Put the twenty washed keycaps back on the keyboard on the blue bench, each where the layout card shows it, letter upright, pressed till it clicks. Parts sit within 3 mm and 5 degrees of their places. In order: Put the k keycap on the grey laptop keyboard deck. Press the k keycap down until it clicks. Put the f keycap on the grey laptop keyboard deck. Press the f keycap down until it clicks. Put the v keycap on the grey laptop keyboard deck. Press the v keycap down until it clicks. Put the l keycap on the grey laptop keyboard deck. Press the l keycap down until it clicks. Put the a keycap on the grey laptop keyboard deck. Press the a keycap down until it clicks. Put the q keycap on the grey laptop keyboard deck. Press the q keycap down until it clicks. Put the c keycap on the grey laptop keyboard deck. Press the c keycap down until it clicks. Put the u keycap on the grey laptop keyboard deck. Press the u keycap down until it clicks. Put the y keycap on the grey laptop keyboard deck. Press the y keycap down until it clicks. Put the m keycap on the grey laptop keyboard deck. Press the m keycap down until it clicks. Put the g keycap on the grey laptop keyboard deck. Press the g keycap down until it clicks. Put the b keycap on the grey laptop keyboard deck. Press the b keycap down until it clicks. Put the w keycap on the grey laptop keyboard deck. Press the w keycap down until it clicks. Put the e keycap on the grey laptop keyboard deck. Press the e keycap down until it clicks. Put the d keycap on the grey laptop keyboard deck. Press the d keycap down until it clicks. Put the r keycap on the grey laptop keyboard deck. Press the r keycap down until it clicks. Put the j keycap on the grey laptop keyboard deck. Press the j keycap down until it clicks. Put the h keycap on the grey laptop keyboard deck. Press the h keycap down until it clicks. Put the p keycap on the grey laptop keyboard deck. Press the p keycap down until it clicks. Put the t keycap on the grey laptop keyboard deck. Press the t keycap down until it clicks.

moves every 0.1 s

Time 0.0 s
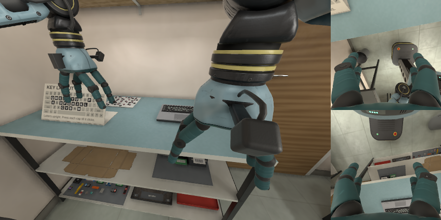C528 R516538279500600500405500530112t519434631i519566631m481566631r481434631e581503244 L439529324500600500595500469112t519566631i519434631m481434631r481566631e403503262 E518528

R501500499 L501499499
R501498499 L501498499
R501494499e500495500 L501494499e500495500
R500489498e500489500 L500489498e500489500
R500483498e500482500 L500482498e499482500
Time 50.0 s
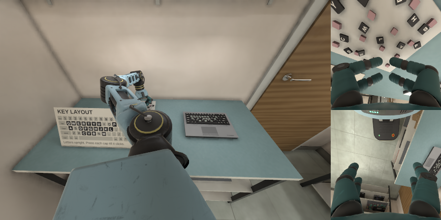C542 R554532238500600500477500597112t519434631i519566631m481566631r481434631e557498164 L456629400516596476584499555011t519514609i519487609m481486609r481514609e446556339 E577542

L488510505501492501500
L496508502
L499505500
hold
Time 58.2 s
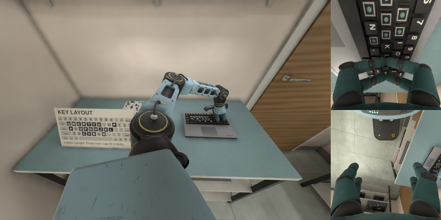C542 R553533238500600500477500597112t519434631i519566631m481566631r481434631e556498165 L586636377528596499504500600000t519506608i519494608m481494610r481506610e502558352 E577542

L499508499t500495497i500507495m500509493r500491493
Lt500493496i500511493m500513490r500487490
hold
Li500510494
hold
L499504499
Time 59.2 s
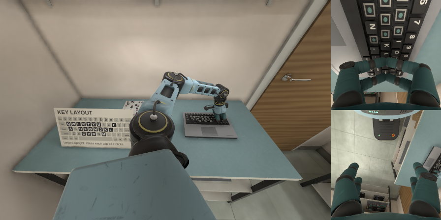C542 R553533238500600499477500597112t519434631i519566631m481566631r481434631e556498164 L585634377527596499504500600000t519505608i519495608m481495609r481505609e500557352 E577542

L472479506500499500500t500508501i500492501m500492500r500508500
L457485511500498500500t500508501i500492501m500492500r500508500
L441492516
L431497519500498500500
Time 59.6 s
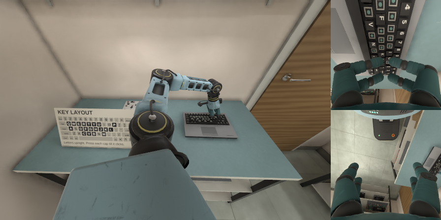C542 R553532238500600500477500597112t519434631i519566631m481566631r481434631e556498165 L575627380528596500502499600008t519513609i519488609m481488609r481512609e487554354 E577542

L425499520499498500500e441496494
L423499521499497501500e443497490
Re499502502 L422499521e445499486
L422499521500497501500e449498482
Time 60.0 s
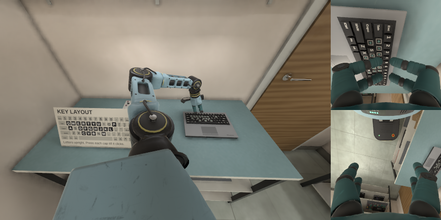C542 R554531238500600500477500597112t519434631i519566631m481566631r481434631e556497164 L546626388528596501499500600012t519514609i519486609m481486609r481514609e467552351 E577542

L422500521500497500500e453499480
L423500521500497500500e459499480
L423500521e464499480
L423500521500498501500e469500480
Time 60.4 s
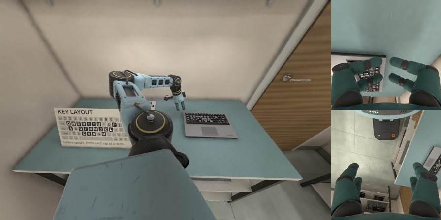C542 R554532238500600500477500597112t519434631i519566631m481566631r481434631e556497164 L519627396528596502495500600012t519514609i519486609m481486609r481514609e451552343 E577542

L423500521500497501500e474500482
L423499521500497501500e479503484
L423500521500497500500e483503486
L424502520500497500500e488506490
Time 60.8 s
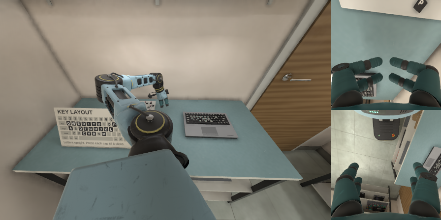C542 R554532238500600500477500597112t519434631i519566631m481566631r481434631e556498164 L492627403528596502492500600012t519514609i519486609m481486609r481514609e442553337 E577542

L431506519500497501500e494509494
L441509516
L458511511500498501500
L473511507
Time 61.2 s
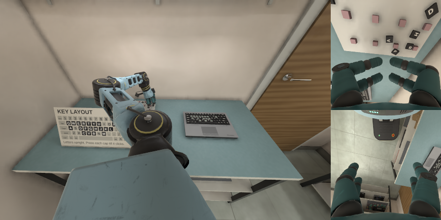C542 R554532238500600500477500597112t519434631i519566631m481566631r481434631e556497164 L471629409528596502490501599012t519514609i519486609m481486609r481514609e441556335 E577542

L487510503
L494509501
hold
hold
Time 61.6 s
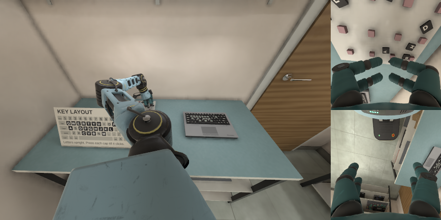C542 R554532238500600500477500597112t519434631i519566631m481566631r481434631e556497164 L467633410528596503489501599012t519514609i519486609m481486609r481514609e442557336 E577542

hold
hold
L500507499
L500515499
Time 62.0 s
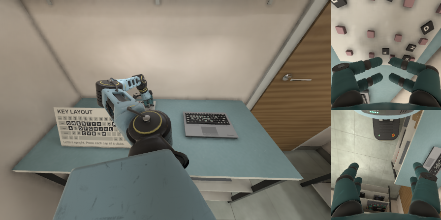C542 R554532238500600500477500597112t519434631i519566631m481566631r481434631e556497164 L467634410527596503489500599012t519514609i519486609m481486609r481514609e442557336 E577542

L500517499501501500500
L500513499
L500507499
L500503498500500500500t500495500i500505500m500505500r500495500
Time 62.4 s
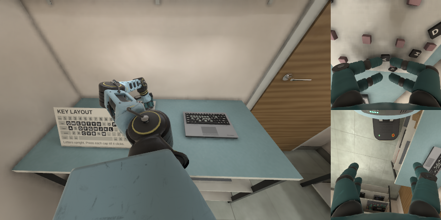C542 R554532238500600500477500597112t519434631i519566631m481566631r481434631e556497164 L467639410527596503490500599012t519514609i519486609m481486609r481514609e443559337 E577542

hold
Lt500495500i500505500
Lt500501500i500499500m500505500r500495500
Li500499500m500505501r500495501
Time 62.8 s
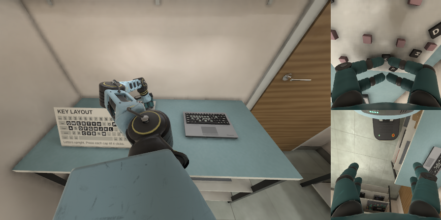C542 R554532238500600500477500597112t519434631i519566631m481566631r481434631e556497165 L467639410527596503490500599006t519511609i519489609m481492609r481508609e443560337 E577542

Lm500505500
Lt500498499i500503499m500501499r500499499
Lt500496498i500505497m500502496r500498496
hold
Lt500496498i500506497m500503497r500497497
hold
Li500505497
Li500506497
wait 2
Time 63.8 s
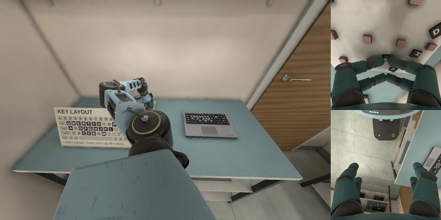C542 R554532238500600500477500597112t519434631i519566631m481566631r481434631e556497165 L467639410527596503490500599006t519511609i519489609m481494608r481506608e443560337 E577542

L499496499
L500491499
L503484497500504500500i500505497m500502499r500498499
L508480493500510500500t500498499i500504498m500501500r500499500
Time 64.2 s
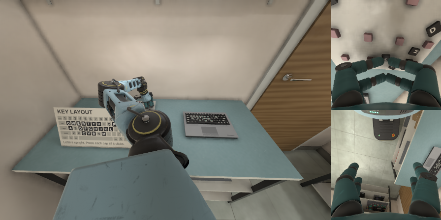C542 R554532238500600500477500597112t519434631i519566631m481566631r481434631e556497164 L468637410527596503491500600006t519511609i519489610m481494608r481506608e443558337 E577542

L518477488500521500500
L528477482500533500500i500504497e502494502
L537479476500546500500t500497499m500501499r500499499e506497506
L543483472500555500500i500505496m500502498r500498498
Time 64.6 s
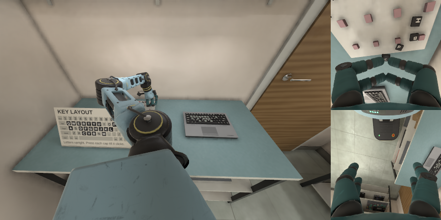C542 R554532238500600500477500597112t519434631i519566631m481566631r481434631e556497164 L476629405526596494526500597005t519511609i519489610m481493608r481507608e443556337 E577542

L545489470499559500500t500497498
L544494470499561500500i500506496m500503498r500497498
L543498471499561500500t500496497e522500515
L542499473499561499500e525501517
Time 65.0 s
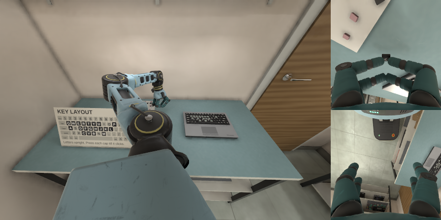C542 R554532238500600500477500597112t519434631i519566631m481566631r481434631e556497164 L491627395514596478584500555005t519511609i519489609m481494608r481506608e448554341 E577542

L542499475499561499500e527500516
L541499477499561500500e529498516
L541499479500561500500e532499516
L540499481500561500500
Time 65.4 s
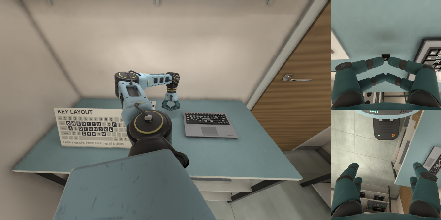C542 R554532238500600500477500597112t519434631i519566631m481566631r481434631e556498164 L504627387498596473600500493005t519511609i519489610m481494608r481506608e458554347 E577542

L541499482500561500500
L542499484500560500500
L544499485500560500500
L544500487500559499500
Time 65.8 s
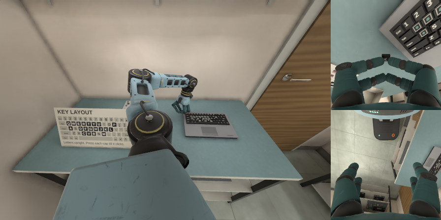C542 R554532238500600500477500597112t519434631i519566631m481566631r481434631e556497164 L520627382478596483561500421005t519511609i519489610m481494608r481506608e470553352 E577542

L541503488500554499500
L536506490500547499500
L527508493500534500500
L517510495500522500500
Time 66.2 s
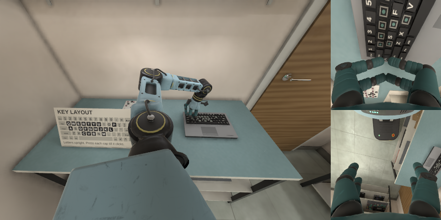C542 R554532238500600500477500597112t519434631i519566631m481566631r481434631e556497164 L533629379472596498507500400005t519511609i519489610m481494608r481506608e480554354 E577542

L508510497500511499500
L503508498t500497498m500502499r500498499
L500505499t500498499i500504497m500500499r500500499
hold
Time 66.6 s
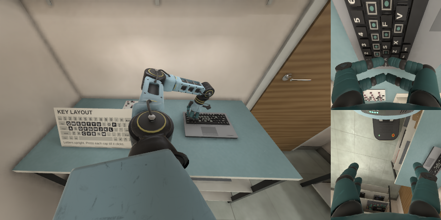C542 R553532238500600500477500597112t519434631i519566631m481566631r481434631e556497164 L536632378473596501497500400005t519511609i519489610m481493608r481506608e482554354 E577542

hold
L499499499501500500500m500501500r500499500
hold
hold
